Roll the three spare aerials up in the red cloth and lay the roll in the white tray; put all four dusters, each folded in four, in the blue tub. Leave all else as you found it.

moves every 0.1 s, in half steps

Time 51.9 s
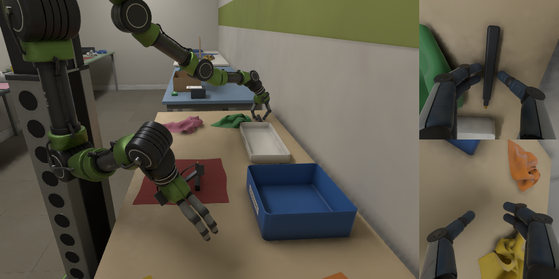C524 R492610372558577471531447421049t500466645i512533647m488533647e399590419 L571628619500600500600500497027t500523645i512479646m488479646e485551570

Lt500496500i500505500m500504500
Lt500496500i500505500
Lt500496500i500505500m500504500
Lt500496500i500505500
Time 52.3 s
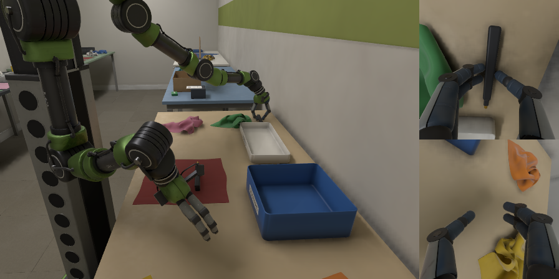C524 R492610372558577471531447421049t500466645i512533647m488533647e399590419 L571628619500600500600500497018t500518645i512485647m488483646e485551570

Lt500501500i500501500m500504501
Lm500504501
Lm500504500
Lt500498500i500502500m500501500
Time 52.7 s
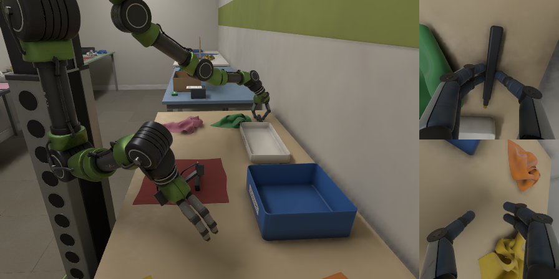C524 R492610372558577471531447421049t500466645i512533647m488533647e399590419 L571628619499600500600501497017t500520645i512486647m488486647e485551570

Lt500493498i500505498m500503498
Lt500488496i500509497m500507497
Lt500487495i500510496m500509496
hold
